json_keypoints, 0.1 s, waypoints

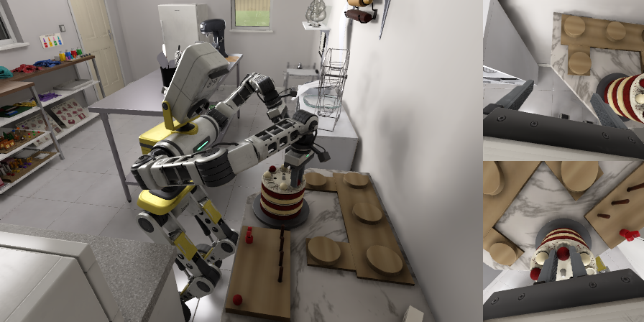R 485 -28 165, 0 0 -100, -26 -96 0, 23. L 374 261 198, 50 4 -87, 9 -100 0, 110. Base. Camera 602 -732 676, -35 77 -53, 91 41 0
{"right": {"points": [485.1, -28.0, 285.2, 490.4, -6.7, 165.2, 479.0, -48.6, 165.1]}, "left": {"points": [313.8, 255.3, 302.3, 379.3, 195.9, 198.4, 367.8, 325.4, 198.4]}, "base": [0.0, 0.0, 0.000]}

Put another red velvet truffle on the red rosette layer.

{"right": {"points": [484.1, -28.4, 279.2, 490.2, -8.2, 159.2, 479.0, -49.1, 159.2]}, "left": {"points": [314.1, 254.9, 302.2, 379.7, 195.5, 198.3, 368.2, 325.0, 198.3]}}
